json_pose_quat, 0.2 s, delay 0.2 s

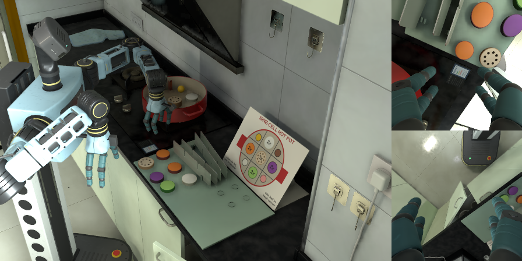R 329 -292 338, 0 0 -100, 0 100 0, 112, tips 19 -66 131, 19 66 131, -19 66 131, -19 -66 131. L 358 230 144, 0 1 -100, -41 -91 -1, 67, tips 19 41 131, 19 -42 131, -19 -41 131, -19 41 131. Base. Camera 784 -1273 1213, -14 80 -58, 98 18 0
{"right": {"position": [0.329, -0.292, 0.338], "rotation": [0.000, 0.000, -1.000, -0.001], "gripper": 0.112, "thumb": [0.019, -0.066, 0.131], "index": [0.019, 0.066, 0.131], "middle": [-0.019, 0.066, 0.131], "ring": [-0.019, -0.066, 0.131]}, "left": {"position": [0.358, 0.230, 0.144], "rotation": [0.008, -0.978, 0.209, 0.000], "gripper": 0.067, "thumb": [0.019, 0.041, 0.131], "index": [0.019, -0.042, 0.131], "middle": [-0.019, -0.041, 0.131], "ring": [-0.019, 0.041, 0.131]}, "base": [0.000, 0.000, 0.000]}

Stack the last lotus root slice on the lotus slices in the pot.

{"left": {"position": [0.329, 0.140, 0.077], "rotation": [-0.002, -0.964, 0.264, 0.000], "middle": [-0.019, -0.042, 0.131], "ring": [-0.019, 0.042, 0.131]}}
